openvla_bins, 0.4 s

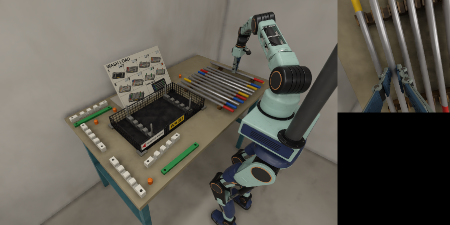R 508 -327 1418, 1 75 66, -71 46 -52, 16. Base. Camera 752, -1 -76 -65

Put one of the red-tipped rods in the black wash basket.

95 99 74 128 160 156 0 128 128 128
